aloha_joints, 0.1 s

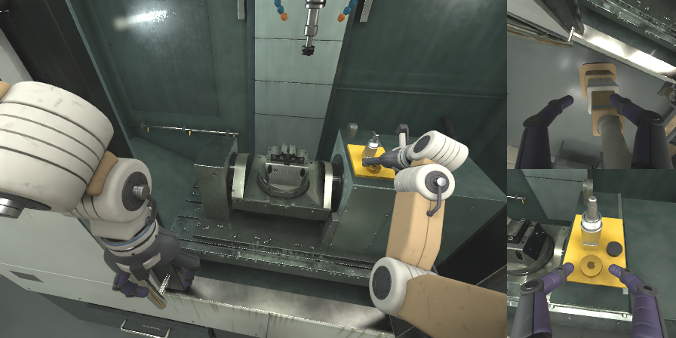R joints 28 5 32 106 12 -88 64, 504 -525 1205, 67 -24 -71, -34 -94 0, 53, tips 0 -35 146, 0 34 147. L joints 124 4 -111 117 -58 22 -67, 293 81 1232, 0 0 -100, 0 -100 0, 55, tips 0 36 146, 0 -36 146. Torso joints 748. Base. Head -15 40. Camera 97 -24 1628, 74 -20 -64, -26 -97 0
[2.169, 0.069, -1.935, 2.040, -1.020, 0.387, -1.171, 0.44, 0.000, 0.036, 0.146, 0.000, -0.036, 0.146, 0.492, 0.083, 0.551, 1.846, 0.203, -1.535, 1.111, 0.42, 0.000, -0.035, 0.146, 0.000, 0.034, 0.147, 0.748, 0.000, 0.000, 0.000, -0.262, 0.696]

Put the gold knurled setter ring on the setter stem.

[2.169, 0.068, -1.934, 2.040, -1.020, 0.387, -1.170, 0.44, 0.000, 0.036, 0.146, 0.000, -0.036, 0.146, 0.501, 0.066, 0.573, 1.789, 0.195, -1.476, 1.092, 0.42, 0.000, -0.036, 0.146, 0.000, 0.035, 0.147, 0.748, 0.000, 0.000, 0.000, -0.261, 0.696]
